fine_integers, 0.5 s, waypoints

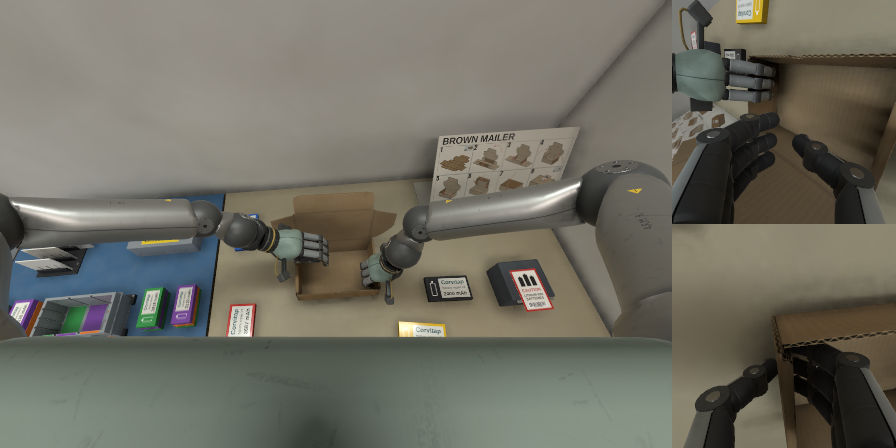R 388 -114 38, 9 13 -99, -8 99 12, 8, tips 0 -14 144, 23 12 145, 0 12 146, -23 12 146. L 414 45 128, 3 -72 -69, -5 69 -72, 15, tips 0 18 145, 23 -14 146, 0 -15 146, -23 -15 146. Base. Head 0 60. Camera 121 1 813, 50 0 -87, 0 -100 0
38768,-11380,3822,-1152,30410,1953,757,0,-1373,14363,2303,1160,14527,0,1154,14556,-2303,1152,14558,41382,4494,12759,-905,28789,-12313,1458,0,1758,14493,2303,-1362,14588,0,-1470,14634,-2303,-1534,14614,0,0,0,11,10463

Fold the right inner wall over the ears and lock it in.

38820,-11474,3663,-1131,30388,1958,0,0,-829,14219,2303,487,14248,0,554,14355,-2303,612,14317,44930,-7186,10268,-902,28334,-13258,1623,0,1806,14526,2303,-1528,14619,0,-1616,14672,-2303,-1558,14614,4,4,4,4,10461
